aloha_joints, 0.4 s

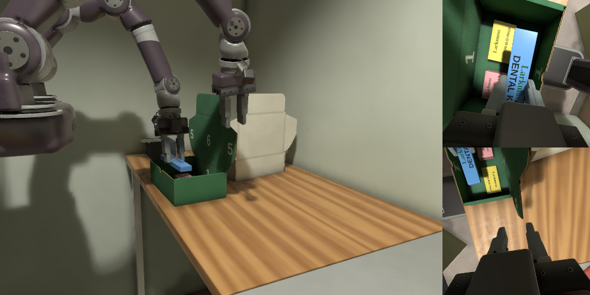R joints 7 31 5 100 22 40 -115, 507 -192 233, 14 23 -96, 99 0 15, 35. L joints -18 30 33 93 37 23 -104, 420 19 96, 0 -25 -97, -100 -5 1, 34. Torso joints 748. Base. Camera 124 -873 323, 45 87 -20, 89 -45 1
[-0.308, 0.532, 0.584, 1.621, 0.647, 0.401, -1.810, 0.36, 0.127, 0.544, 0.081, 1.737, 0.386, 0.701, -2.005, 0.37, 0.748, 0.000, 0.000, 0.000]

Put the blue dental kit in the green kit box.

[-0.343, 0.677, 0.718, 1.435, 0.820, 0.338, -2.006, 0.34, 0.128, 0.544, 0.081, 1.737, 0.387, 0.701, -2.007, 0.37, 0.748, 0.000, 0.000, 0.000]
